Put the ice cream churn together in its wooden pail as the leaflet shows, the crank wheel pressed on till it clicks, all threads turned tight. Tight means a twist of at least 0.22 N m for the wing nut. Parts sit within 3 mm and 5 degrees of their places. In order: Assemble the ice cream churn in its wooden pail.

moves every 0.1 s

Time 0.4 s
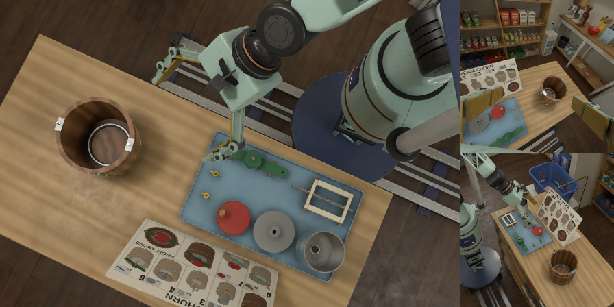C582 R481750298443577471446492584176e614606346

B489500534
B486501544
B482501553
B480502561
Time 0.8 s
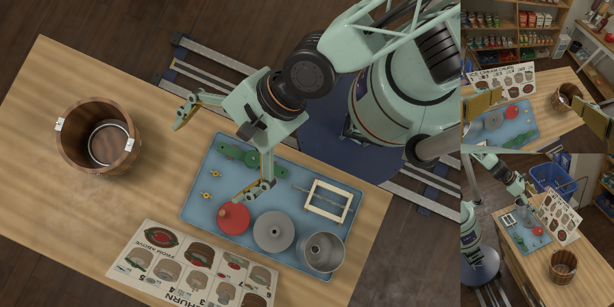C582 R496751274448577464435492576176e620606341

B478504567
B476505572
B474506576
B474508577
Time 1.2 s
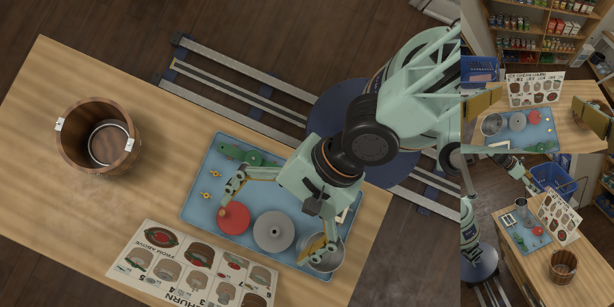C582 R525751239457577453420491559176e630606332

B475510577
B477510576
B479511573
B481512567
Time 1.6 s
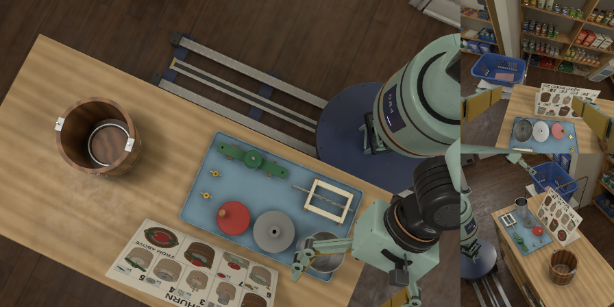C582 R561751208468577445409491540176e643606323

B483512560
B486511553
B489509545
B492507535
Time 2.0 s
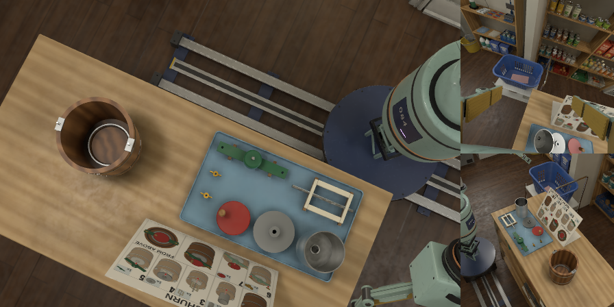C582 R589751191477577441404491525176e652606317

B495505523
B497503512
hold
hold
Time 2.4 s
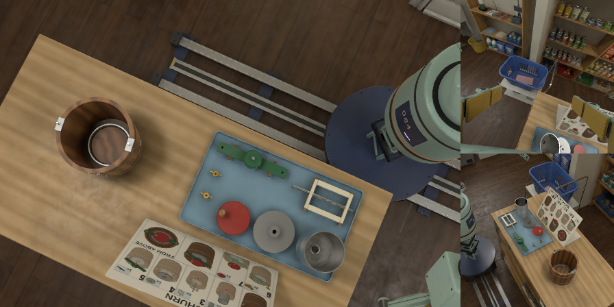C582 R595750188480577439403492522176e655606316

hold
hold
hold
hold
R495509507502498501464
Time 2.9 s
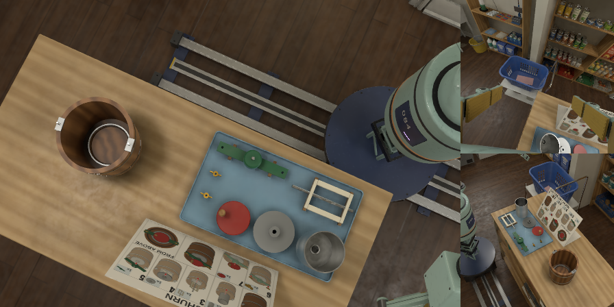C582 R594750188480577439403492522176e655606316

R490518514505495502500
R486526519508493503500
R484532523511491504500
R482536525513489505500
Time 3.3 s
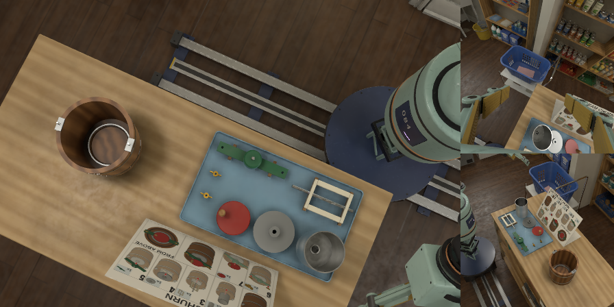C582 R589760196484582446401486509141e650607311

R480539526514488505500
R482539526514488504500
R483538525515488504500
R484538525515487503500
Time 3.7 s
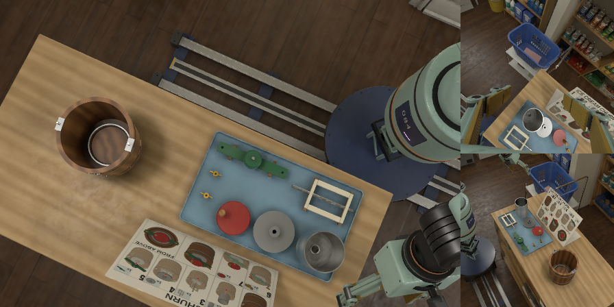C582 R582776207488591459403481486140e640609301

R483537524515487503500
R483537523514487502500
R484537522514487502500
R485538521514486502500
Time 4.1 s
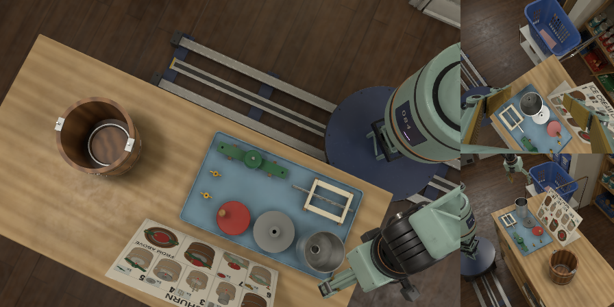C582 R575792217494597476409485462140e627614289

R486539520514486501500
R486540520513487500500
R487539517511488500500
R491535513509490500500
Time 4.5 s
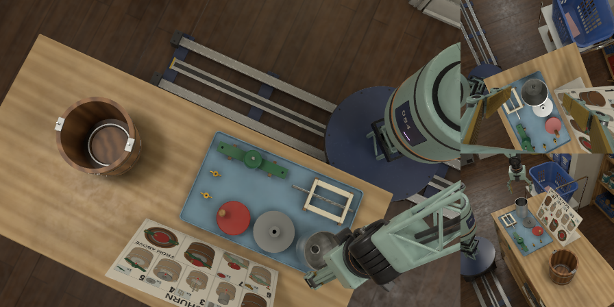C582 R569809226499600491419494442140e611622276

R494530509507492501500
R496522505505494501500
R498515502504496501500
R500508500
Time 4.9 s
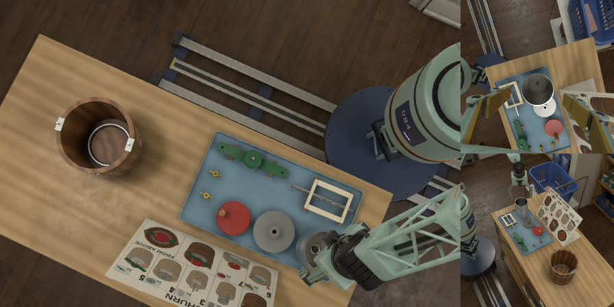C582 R568819228500600499425500434140e603629267

hold
hold
hold
hold
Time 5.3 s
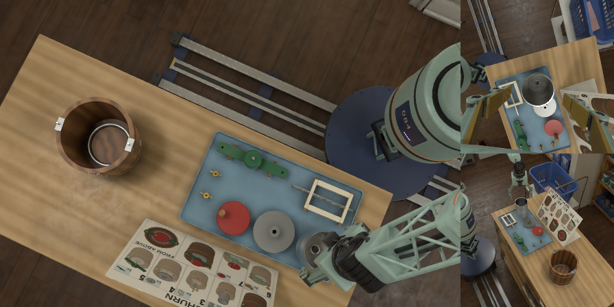C582 R568820228499600500425500434140e603629266

hold
hold
R500511499
R500522499
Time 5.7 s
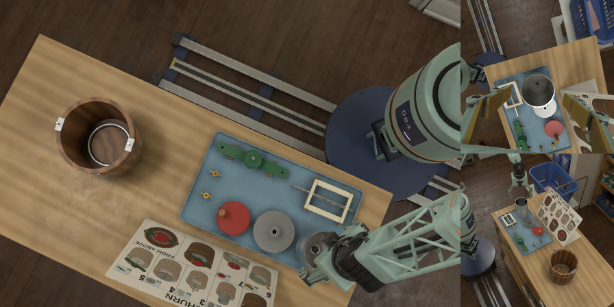C582 R568823228499600500425499434140e602630265

R500527499
R500522500
R500518500
R500516500
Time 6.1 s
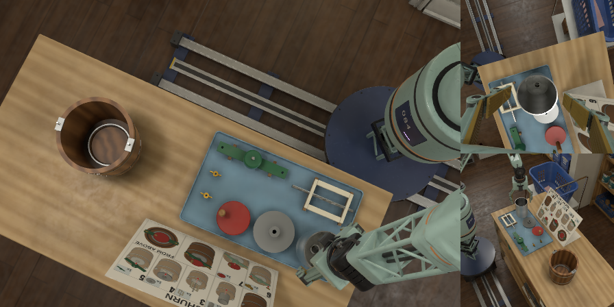C582 R568833228500600500425500434140e596637258

R501511500
R501504500500500500500
hold
hold
R500501500500500500460
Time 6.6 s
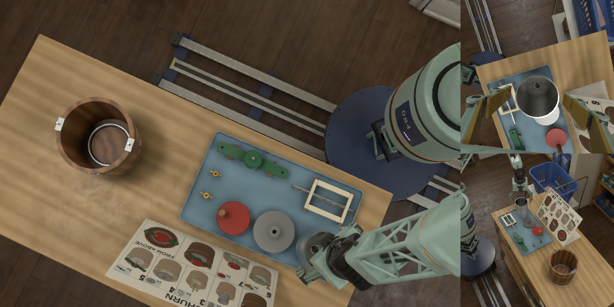C582 R568835228500600500425500434140e594639256

R500501500500500500460
R500500500500500500460
R500500500500500500460
R500500500500500500460
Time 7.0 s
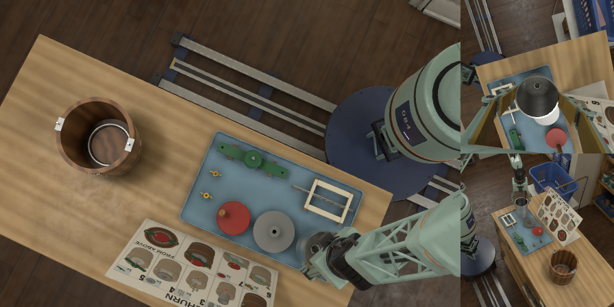C582 R568835228500600500425500434109e594639256

R500500500500500500490
R500500500500500500490
R500500500500500500490
hold
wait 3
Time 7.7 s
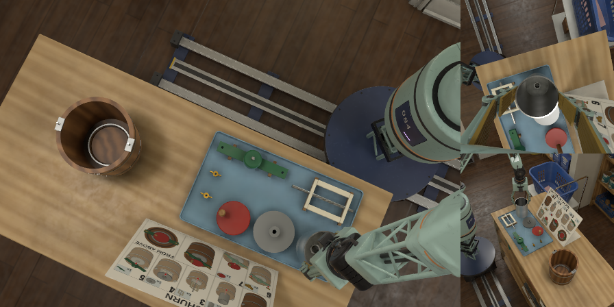C582 R568835228500600500425500434109e594639256

R500493500
R499484501
R497476502
R492471503500499500500
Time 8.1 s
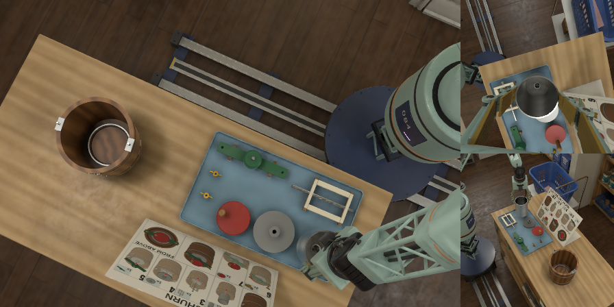C582 R567829228499600500425500434109e598635260

R479467510500498500500
R465466517500497500500
R455468522500496500500
R450470522500496501500
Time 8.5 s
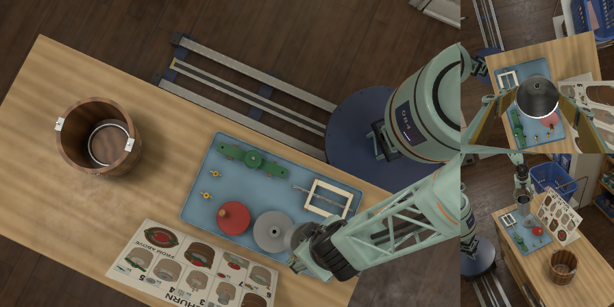C582 R554815235501600499429500430109e598628274

R449472524501495501500
R449474525501495502500
R447475525501495503500
R447474525501495503500
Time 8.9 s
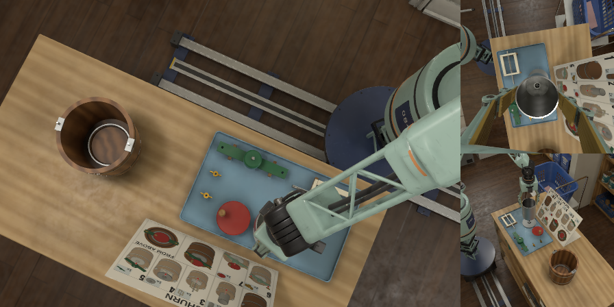C582 R532803246502600499434500425109e593626286

R447476524501495502500
R447477525501494502500
R446478525501494502500
R446478525501494503500
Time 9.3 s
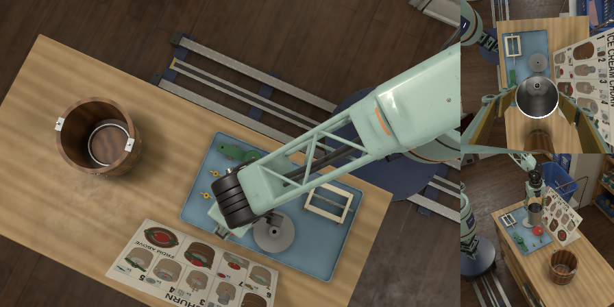C582 R509792258502600499442500419109e586628294

R445479525501494503500
R446479526501494502500
R446481526501495502500
R445482525501495503500
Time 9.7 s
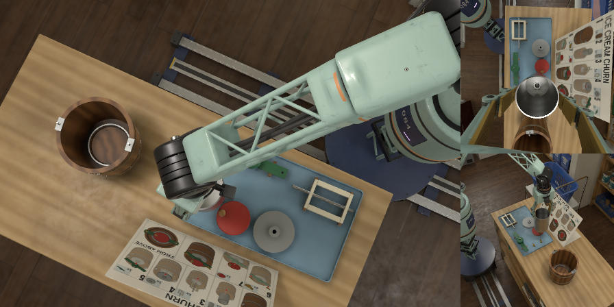C582 R485783270503600499449501414109e576632300

R445482525501494503500
R445483526501494503500
R444484526501494503500
R444485526501495502500
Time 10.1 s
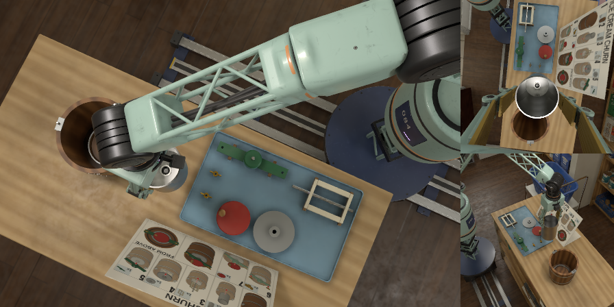C582 R461775281502600500458501409109e564640305

R444487526500495502500
R443489526500495503500
R443492527500495503500
R444495526501495503500
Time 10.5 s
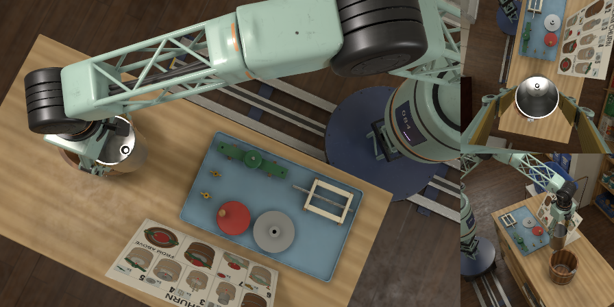C582 R437769294503600500465500406109e547653311

R448502524501496503500
R454507521501497503500
R468512514500498503500
R481515507500499503500
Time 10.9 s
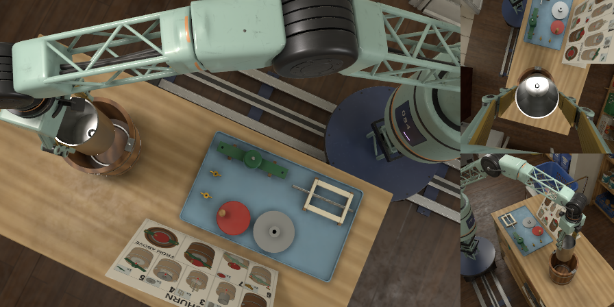C582 R418772303502600500470500405108e533669315

R492512503501499503500
R497508500
R500504499
hold
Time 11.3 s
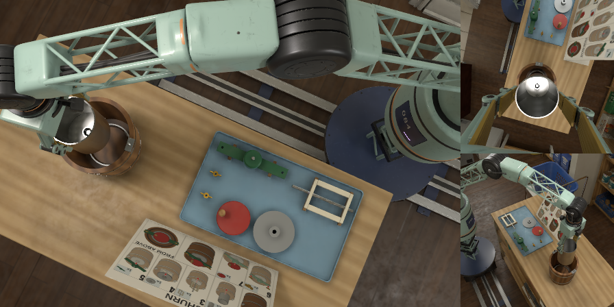C582 R416776304500600501471501404109e532670315

hold
hold
hold
hold
hold
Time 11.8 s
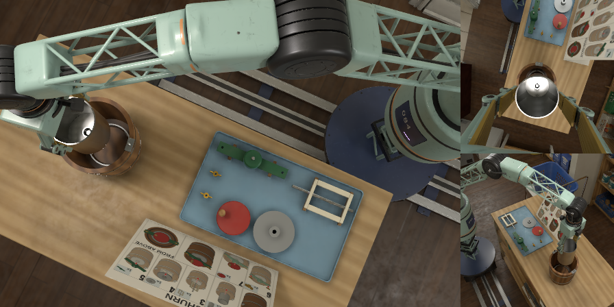C582 R416776304500600501471501404109e532670315

R500513500
R501528501
R501539502501500499500
R501541502
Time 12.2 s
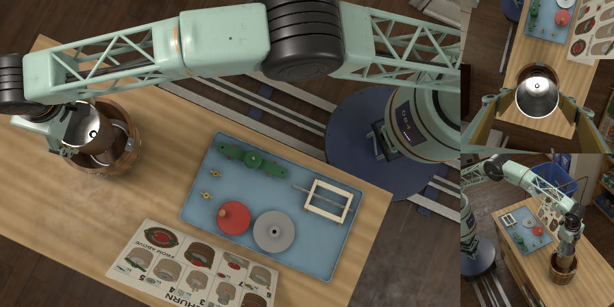C582 R416789305501600501471501404109e530673315

R500545501
R501546501
R501547501
R500546500
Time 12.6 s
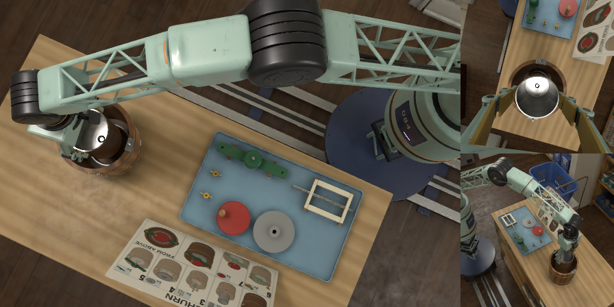C582 R416811305501600501471502404109e525680315

R500542500
R500535500
R501525501
R501518500
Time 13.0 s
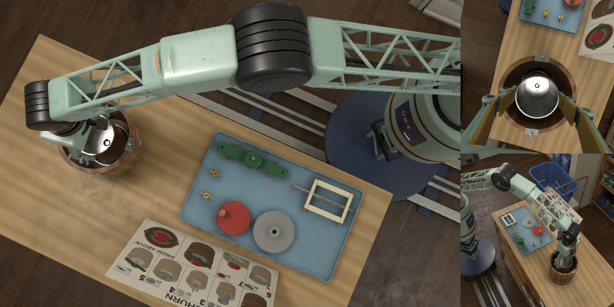C582 R416826305501600501471502404109e521687314

R501513500
R500512500
R500512500
R500511500
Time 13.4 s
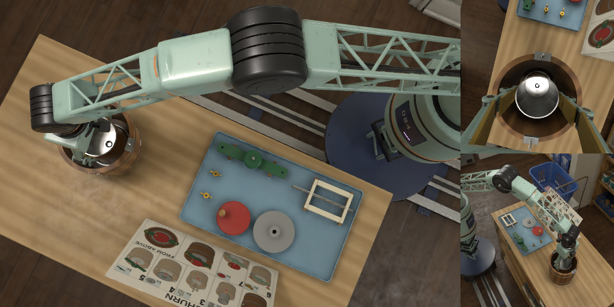C582 R416831305501600501471502404109e519690314

R500507500
R500503500
hold
hold
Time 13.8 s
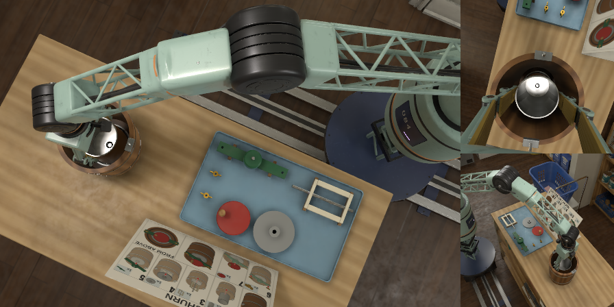C582 R416833305501600501471501404108e519691314

R500501500
hold
R500502500501500500510
R500502500501500500509
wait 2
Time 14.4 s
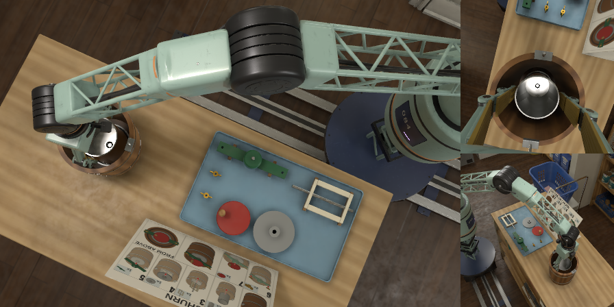C582 R416833305501600501471501404118e519691314

hold
hold
hold
R500492500
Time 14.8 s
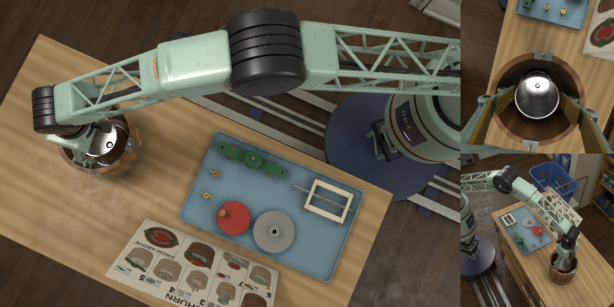C582 R416833305501600502471502404118e519691314

R500484500
R500476500
R500473500
R500469500
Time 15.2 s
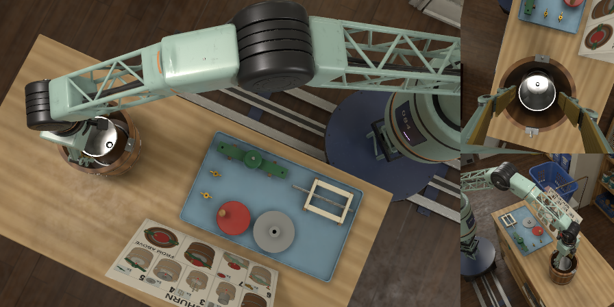C582 R416822305500600502471502404118e521686314

R500465500500500499460
R501464499499500499460
R505465499499500498460
R518470497499501496460
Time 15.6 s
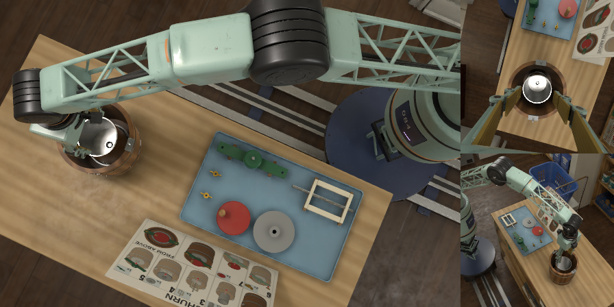C582 R418806305501600501471501404083e526679315

R532480494498501495460
R544491491498501494464
R551499491498501492500
R553506490497501491500
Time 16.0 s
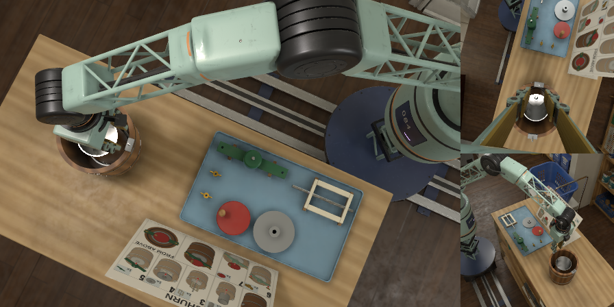C582 R437803301509600497469500405040e534667314

R553509491496501490500
R553511491496501490500
R552514490497501490500
R552516490497501489500
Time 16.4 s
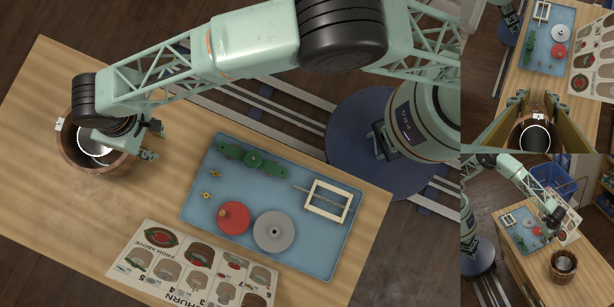C582 R461808296519598492468499405040e541660314

R552517491496501489500
R551519491496501489500
R551518491496502488500
R550520490496502488500
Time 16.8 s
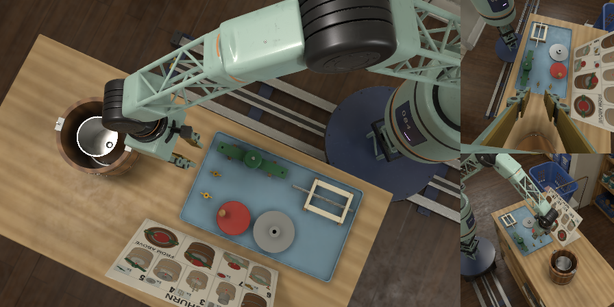C582 R483816291532594487465499406040e543658313

R549521490496501489500
R550522490497501490500
R549522490497501489500
R548524490496501489500
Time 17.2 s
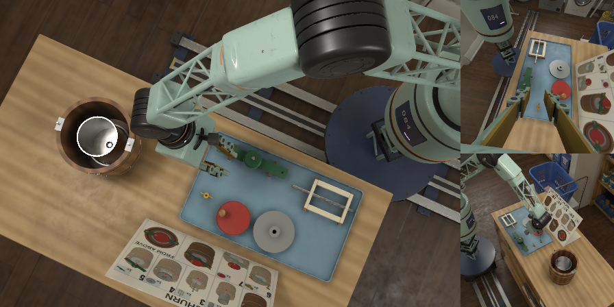C582 R504826287544588482464499407040e541659312

R548526491496501490500
R548526491497501490500
R546526490497501491500
R545529490497501491500
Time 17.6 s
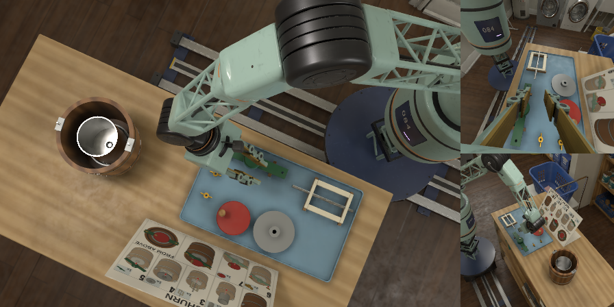C582 R525837282555580477462499407040e537665310

R544530491497502492500
R540531491497501493500
R536530492498501493500
R528528493499501495500
